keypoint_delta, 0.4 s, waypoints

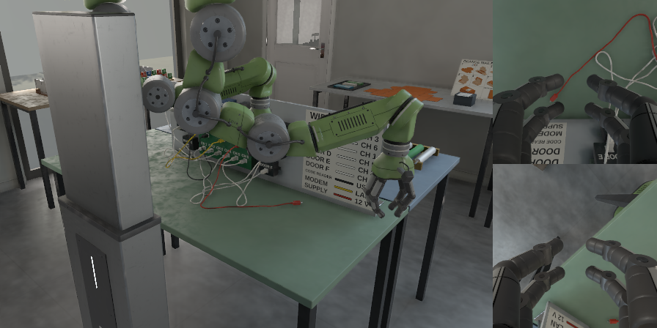R 351 479 892, 0 100 1, -100 0 -9, 24, tips 19 -20 147, 18 20 147, -18 20 147, -18 -20 147. L 42 449 1216, 0 100 0, -74 0 67, 24, tips 19 20 147, 18 -20 146, -18 -20 147, -18 20 147. Base. Camera 665, 0 37 93, 100 0 0

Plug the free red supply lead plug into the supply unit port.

R501500504505501500496501499t500501500i500501500m500500500r500500500 L568537514513500514487500485i500500500m500500500r500500500 B500500500
